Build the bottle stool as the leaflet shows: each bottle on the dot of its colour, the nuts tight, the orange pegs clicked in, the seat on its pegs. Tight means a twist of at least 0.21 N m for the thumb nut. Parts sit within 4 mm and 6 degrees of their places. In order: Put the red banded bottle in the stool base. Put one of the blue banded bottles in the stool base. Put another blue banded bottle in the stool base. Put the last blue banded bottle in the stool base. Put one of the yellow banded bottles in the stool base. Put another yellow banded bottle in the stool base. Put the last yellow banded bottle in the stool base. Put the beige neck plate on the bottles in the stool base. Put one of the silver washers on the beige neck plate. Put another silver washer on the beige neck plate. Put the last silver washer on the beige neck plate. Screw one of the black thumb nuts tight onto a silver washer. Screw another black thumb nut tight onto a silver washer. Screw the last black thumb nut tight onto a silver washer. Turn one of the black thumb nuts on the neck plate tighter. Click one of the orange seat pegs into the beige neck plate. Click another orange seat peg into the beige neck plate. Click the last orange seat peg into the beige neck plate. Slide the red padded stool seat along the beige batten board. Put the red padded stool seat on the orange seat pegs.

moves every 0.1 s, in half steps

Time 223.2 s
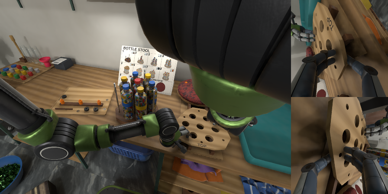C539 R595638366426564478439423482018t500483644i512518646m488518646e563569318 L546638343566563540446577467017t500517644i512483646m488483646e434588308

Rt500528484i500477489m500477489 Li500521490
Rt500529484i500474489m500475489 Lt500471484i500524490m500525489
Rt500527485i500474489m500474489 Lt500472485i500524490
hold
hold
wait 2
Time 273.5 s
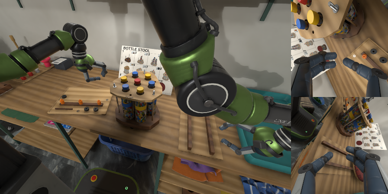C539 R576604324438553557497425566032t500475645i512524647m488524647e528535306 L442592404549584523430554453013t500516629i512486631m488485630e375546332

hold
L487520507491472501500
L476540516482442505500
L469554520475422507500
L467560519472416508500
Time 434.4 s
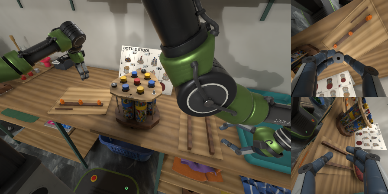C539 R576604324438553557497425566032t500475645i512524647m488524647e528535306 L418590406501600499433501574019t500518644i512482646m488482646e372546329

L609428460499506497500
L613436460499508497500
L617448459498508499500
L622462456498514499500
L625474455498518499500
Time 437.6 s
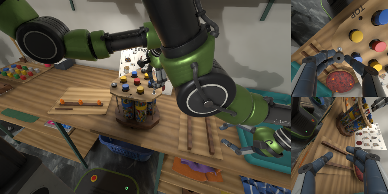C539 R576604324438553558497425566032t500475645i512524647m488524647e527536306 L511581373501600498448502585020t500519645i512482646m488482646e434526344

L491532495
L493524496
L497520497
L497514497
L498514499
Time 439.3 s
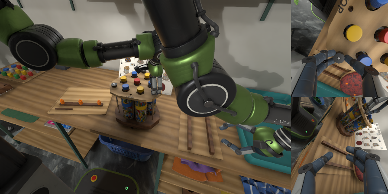C539 R576604324438553557497425566032t500475645i512524647m488524647e527536306 L511588372500600499488501599020t500520645i512483646m488483646e427531342

L497500497503638499500
L497500497503638499500m500514495
L497500497503638499500
L497500497501630496500t500488496i500509497m500509497
L497500497501592496500t500496499i500503499m500503499
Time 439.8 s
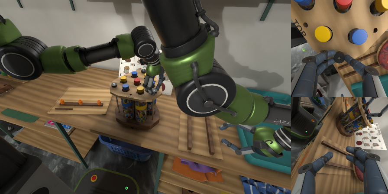C539 R576604324438553558497425566032t500475645i512524647m488524647e527536306 L511588372499600499579501562020t500520645i512483646m488483646e413539342

L496500499501542496500t500501500i500499500m500499500
L496500499501472498500t500502500i500498500m500498500
L496500499500416500500t500503500i500497500m500497500
L496500499500380500500t500503500i500496500m500496500
L498498499500368500500
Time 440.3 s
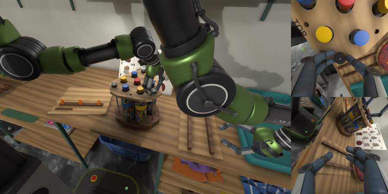C539 R576604324438553558497425566032t500475645i512524647m488524647e527536306 L510589372500600499564501577027t500524645i512480646m488480646e414538342

L497496501500364500500i500497500m500496500
L497496501502362501500
L497496501502362501500i500498501
L496496499502370501500t500496500i500503501m500504500
L496496499501408503500t500495500
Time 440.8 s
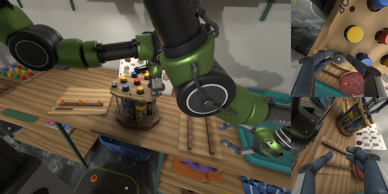C539 R576604324438553557497425566032t500475645i512524647m488524647e527536306 L510589372501600499467501594031t500525645i512477647m488477646e429529342

L496496499501460503500t500495500i500505500
L498496499499530502500t500497499i500503499
L498498499500586500500t500488495i500510496m500509497
L498498499500620500500t500478490i500517493m500517494
L497498497503634499500t500475488i500520492m500518493
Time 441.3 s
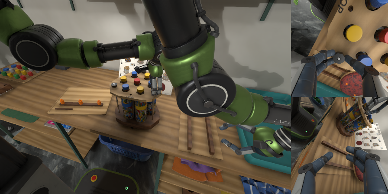C539 R576604324438553557497425566032t500475645i512524647m488524647e527536306 L511589372500600499488501599020t500519644i512482646m488482645e427531342

L497496497503638499500t500475488i500520492m500518493
L497496497503638499500m500518493
L497496497501636498500i500518493m500517493
L497496497501630496500t500482492i500514495m500513495
L497496497501592496500t500493498i500505499m500504499
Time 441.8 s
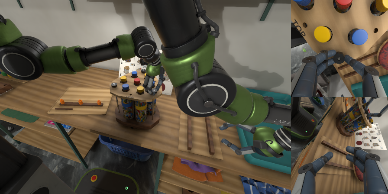C539 R576604324438553558497425566032t500475645i512524647m488524647e527536306 L511589372499600499579502561018t500519644i512483645m488484645e413539342

L497496497501548496500t500501500i500499500m500499500
Lt500502500i500498500m500498500
Lt500502500i500497500m500497500
Lt500502500m500497500
Li500498500
hold
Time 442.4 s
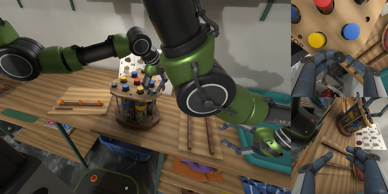C539 R576604324438553558497425566032t500475645i512524647m488524647e527536306 L511588372500600500590500544026t500523645i512479646m488480646e411539343

L498498499500494500500t500501500i500497500m500497500
L498500499500454500500t500502500i500497500
L498500499500410500500t500502501m500497501
L498500499500380500500i500498501m500498501
L499496502501368498500m500498501
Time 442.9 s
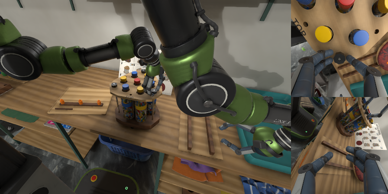C539 R576604324438553557497425566032t500475645i512524647m488524647e527536306 L511589372500600499564501577032t500525645i512476646m488476646e415538342

L499498502503364499500
L497496501502362501500
L496496499501362503500
L496496499501370503500t500496500i500505500m500505500
L496496499501408503500t500495500i500506500
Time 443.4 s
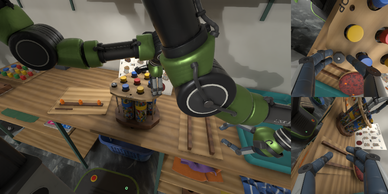C539 R576604324438553557497425566032t500475645i512524647m488524647e527536306 L511589372501600499467501594032t500525646i512476647m488476647e430529343

L496496501501460503500t500495500i500506500m500506500
L496498499500530500500t500496499i500503499m500503499
L496498499500586500500t500488496i500510497m500509497
L496498499500620500500i500510496
L498498499502634501500t500492497i500508497m500505498
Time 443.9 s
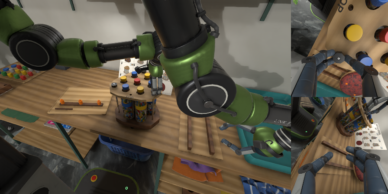C539 R576604324438553558497425566032t500475645i512524647m488524647e527536306 L511589373500600499488501599020t500519645i512481647m488482646e427531342

L499498497503638499500t500492497i500508497m500506498
L497498497503638499500t500490496i500508497m500507497
L497496497501636496500t500488495i500510497m500509497
L498496499501630496500t500490496i500508498m500507498
L498496499501592496500t500496499i500503500m500502500
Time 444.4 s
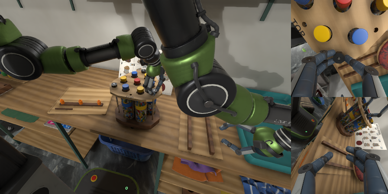C539 R576604324438553558497425566032t500475645i512524647m488524647e527536306 L511589372499600500579501561019t500519644i512482646m488483645e413539342

L498496499501542496500t500501500i500499500m500499500
L496496501501472498500t500503500i500498500m500498500
L496498501498414499500t500503500i500497500m500496500
L497498501498380499500t500503500i500496500m500496500
L498498499500366500500t500502500
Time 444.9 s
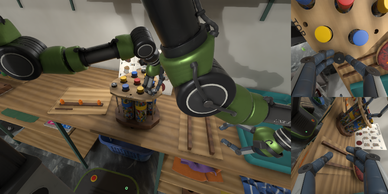C539 R576604324438553558497425566032t500475645i512524647m488524647e527536306 L511589373500600499564501577027t500523645i512478647m488479646e415538342

L498498499502364501500
L498496499502362501500t500502500m500498500
L496496499502364501500i500499500
L496496499502370501500t500497501i500504500m500503501
L496496499501408503500i500505500
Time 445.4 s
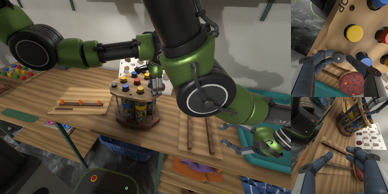C539 R576604324438553557497425566032t500475645i512524647m488524647e527536306 L511589373501600499467501595031t500525645i512477647m488477646e430529343

L496496499501460503500i500505500m500504500
L496498499499530502500t500497499i500503499m500503499
L498498499500586500500t500488496i500509497m500509497
L496498499500620500500t500481491i500516494m500515494
L497498497500634500500t500483492m500513495
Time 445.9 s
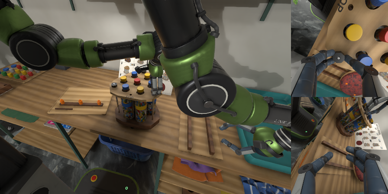C539 R576604324438553558497425566032t500475645i512524647m488524647e527536306 L511589373500600499488501599020t500518644i512481646m488482646e427531342

L497498497503636499500t500482492i500516494m500514495
L497498497503638499500
L497496497501638496500t500480491i500517493m500515494
L496496499501630496500t500485494i500513496m500511496
L496496499501592496500t500495498i500504499m500504499
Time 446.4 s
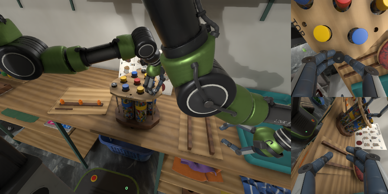C539 R576604324438553558497425566032t500475645i512524647m488524647e527536306 L511589372499600499579501561019t500518644i512482646m488483645e413538343

L496496499501548496500t500501500i500499500m500499500
Lt500502500i500498500m500498500
L497496501t500502500i500497500m500496500
Lt500502500i500497500
hold
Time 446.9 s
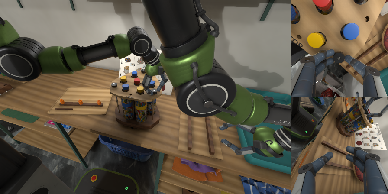C539 R576604324438553558497425566032t500475645i512524647m488524647e527536306 L511589372500600500590500543026t500522644i512479646m488479646e411539343

Lm500499500
L499500497500494500500
L498500499500454500500
L496502501500410500500
L497500501500380500500
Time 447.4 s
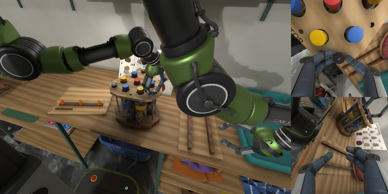C539 R576604324438553557497425566032t500475645i512524647m488524647e527536306 L511589373500600499577501563028t500523644i512477646m488478646e413539342

L498498499500368500500t500501500i500499500m500499500
L498496499502364501500t500502500i500498500m500498500
L498496499502362501500t500503501m500498501
L496496499502362501500m500498501
L496496501501370503500t500498501i500504500m500503500
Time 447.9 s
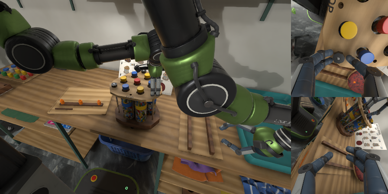C539 R576604324438553558497425566032t500475645i512524647m488524647e527536306 L511589373501600499487501599032t500525645i512476646m488476647e427531342

L496496501501408503500t500496500m500505500
L496496499501460503500i500504500m500505500
L496498499499530502500t500499500i500499500m500499500
L497498497500586500500t500493497i500506498m500505498
L496500499500620500500t500482493i500515495m500513495
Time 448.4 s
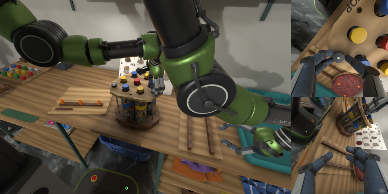C539 R576604324438553557497425566032t500475645i512524647m488524647e527536306 L511589373500600499470501595025t500521645i512478646m488480646e430529343

L496498499503632499500t500472486i500524491m500522491
L498498499503636499500t500471485i500524490m500523490
L496498499503638499500t500471485i500525490m500524490
L496496499501638498500m500523490
L496496499501630496500t500479490i500519493m500517493
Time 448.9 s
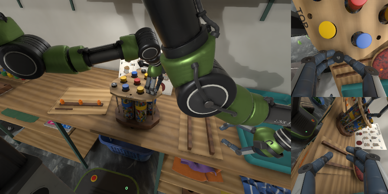C539 R576604324438553558497425566032t500475645i512524647m488524647e527536306 L512589372499600499565502576018t500518643i512481646m488483645e415538342

L496496501501592496500t500492497i500506498m500505498
L495496503501542496500t500501500i500499500m500499500
L495496503501472498500t500502500i500498500m500498500
L494498505500416500500t500502500i500497500m500497500
L496498501500380500500
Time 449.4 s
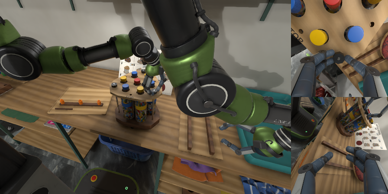C539 R576604324438553557497425566032t500475645i512524647m488524647e527536306 L511589373499600499578501563025t500521644i512479646m488480646e413539343

L498498499501366498500
L500498500503362499500
L498498499502362501500
L496496499501364503500
L496496499501370503500t500500502i500503501m500498501
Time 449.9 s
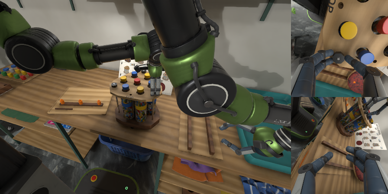C539 R576604324438553558497425566032t500475645i512524647m488524647e527536306 L511589373501600499487501599026t500521644i512477646m488479646e427531342

L496496501501408503500t500499502i500504501
L496496499501460503500t500498501
L496498499499530502500t500498499i500503499m500503500
L497498497500586500500t500489495i500510496m500511497
L496498499500620500500t500486494i500512495m500513496
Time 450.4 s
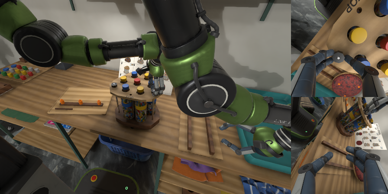C539 R576604324438553557497425566032t500475645i512524647m488524647e527536306 L511589373500600499470501595022t500519644i512479647m488480646e430529343

L496498499503634499500t500485494i500514495m500512496
L496498499503638499500t500483493i500517494m500511496
L496496499503638499500t500480491i500519493m500513495
L496496499501638498500t500478490i500521492m500515494
L496496501501630496500t500483493i500516494m500512496
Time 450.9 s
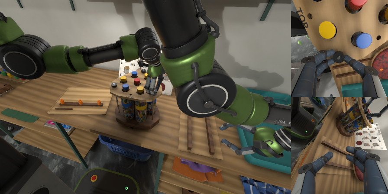C539 R576604324438553558497425566032t500475645i512524647m488524647e527536306 L511589372499600499565502576019t500518644i512480646m488483645e415538342

L496496501501592496500t500494498i500505499m500504499
L495496503501548496500t500501500i500499500m500499500
Lt500502500i500498500m500497500
L497496503501506498500t500503500i500497500m500496500
Li500497500
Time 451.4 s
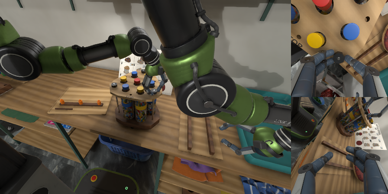C539 R576604324438553558497425566032t500475645i512524647m488524647e527536306 L511589373500600500590500544025t500521644i512478647m488480646e411539343

L498498499
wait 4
L497498497
hold
hold
L496500499500454500500t500502501m500499501
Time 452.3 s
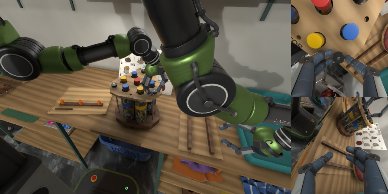C539 R576604324438553557497425566032t500475645i512524647m488524647e527536306 L511589373500600500590500543028t500522644i512476647m488478645e411539343

L496500499500408500500t500503501m500498501
L496498499500374500500t500503501i500499500m500497501
L498496499500366500500m500498500
L498496499502364501500t500502500
L498498499502362501500m500499500
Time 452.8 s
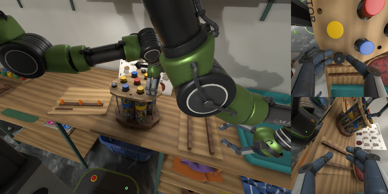C539 R576604324438553558497425566032t500475645i512524647m488524647e527536306 L511589372500600498528502596032t500525645i512475647m488476646e420535342

L498498499502362501500t500501500
L496496501501370503500t500496500i500505500m500504500
L496496501501408503500
L496496499501460503500i500505500m500504500
L496498499499530502500t500496500i500504500m500504500
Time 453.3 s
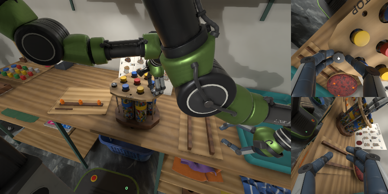C539 R576604324438553557497425566032t500475645i512524647m488524647e527536306 L511589373501600500450500587026t500522645i512479647m488479646e433527343

L497498497500586500500t500493498i500506498m500505499
L496498499500620500500t500483493i500515494m500513495
L496498499503634499500t500476488i500521491m500518492
L498496499503636499500t500479490i500517493m500516494
L499496497503636499500t500478490i500518493m500517494
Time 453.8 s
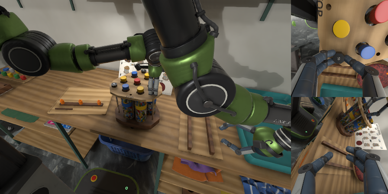C539 R576604324438553557497425566032t500475645i512524647m488524647e527536306 L511589373500600499530501596018t500518644i512482646m488483645e420535342

L497496497501636498500t500477490i500519493m500518493
L497494497501630496500t500482493i500515495m500514495
L498494499501592496500t500494498i500505499m500504499
L498496499501542496500t500501500i500499500m500499500
L497496501501472498500t500502500i500498500m500498500
